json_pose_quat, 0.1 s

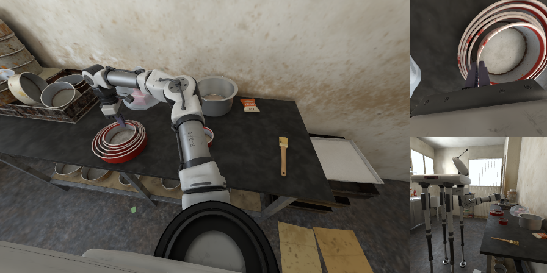R 669 455 847, -7 -2 -100, -94 -33 7, 5. Base. Head 8 50. Camera 246 11 1326, 64 9 -77, 14 -99 0
{"arm": {"position": [0.669, 0.455, 0.847], "rotation": [0.029, 0.814, -0.580, -0.021], "gripper": 0.005}, "base": [0.000, 0.000, 0.000], "head": [0.139, 0.872]}

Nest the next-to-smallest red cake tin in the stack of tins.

{"arm": {"position": [0.669, 0.455, 0.840], "rotation": [0.030, 0.814, -0.580, -0.022], "gripper": 0.000}}
